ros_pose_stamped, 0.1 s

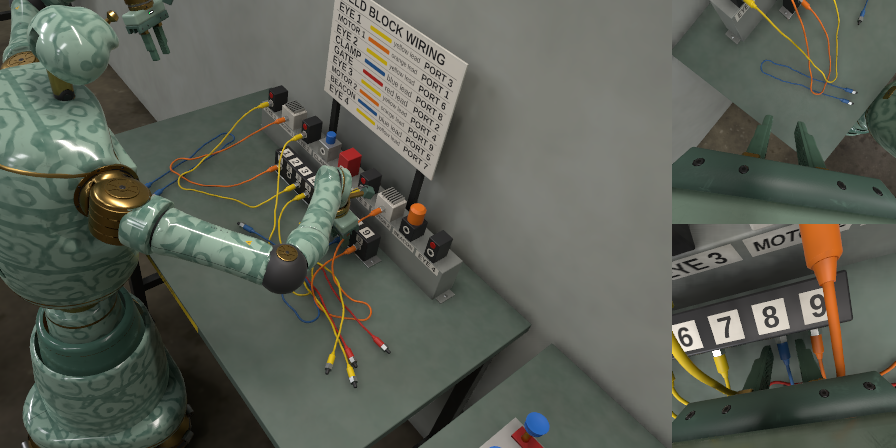R 567 -321 895, 24 0 -97, 0 -100 0, 32. L 412 311 1115, 16 -30 -94, -89 -45 -1, 32. Base. Camera -125 -1019 1937, 49 51 -71, 79 -60 12
right_pose: {position: {x: 0.5671, y: -0.3213, z: 0.8948}, orientation: {x: -0.992, y: 0.000, z: -0.123, w: 0.001}}
right_gripper: {position: 0.0318}
left_pose: {position: {x: 0.4117, y: 0.3110, z: 1.1154}, orientation: {x: 0.839, y: -0.515, z: 0.150, w: 0.088}}
left_gripper: {position: 0.0316}
base: {forward: 0.0000, left: 0.0000, turn_left: 0.000}

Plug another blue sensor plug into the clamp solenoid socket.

right_pose: {position: {x: 0.5671, y: -0.3208, z: 0.8947}, orientation: {x: -0.992, y: -0.001, z: -0.124, w: 0.001}}
left_pose: {position: {x: 0.4115, y: 0.3109, z: 1.1153}, orientation: {x: 0.839, y: -0.515, z: 0.150, w: 0.088}}
base: {forward: 0.0001, left: 0.0000, turn_left: 0.000}
